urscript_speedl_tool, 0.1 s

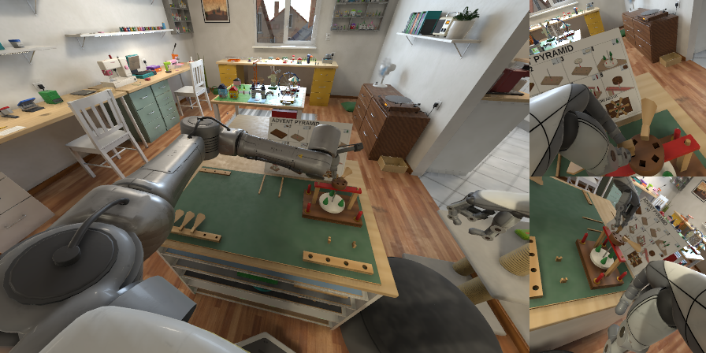R 522 408 259, 0 100 0, -51 0 86, 6, tips 17 35 123, 18 67 124, 7 47 80, -11 44 71. L 263 439 517, 33 94 -8, -16 -3 -99, 0, tips 16 -38 134, 17 -61 136, 7 -48 68, -11 -46 60. Base. Camera 648, 0 66 75, 100 0 0

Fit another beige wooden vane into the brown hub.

speedl(in_tool([0.000, 0.000, 0.000, 0.00, 0.00, 0.00]), a=5) # right
rq_move(240) # right
set_thumb([0.000, 0.000, 0.000]) # right
set_index([0.000, 0.000, 0.000]) # right
set_middle([0.000, 0.000, 0.000]) # right
set_ring([0.000, 0.000, 0.000]) # right
speedl(in_tool([-0.007, 0.002, 0.015, 0.00, 0.00, 0.00]), a=5) # left
rq_move(255) # left
set_thumb([0.000, 0.000, 0.000]) # left
set_index([0.000, 0.000, 0.000]) # left
set_middle([0.000, 0.000, 0.000]) # left
set_ring([0.000, 0.000, 0.000]) # left
set_base([0.000, 0.000, 0.00])
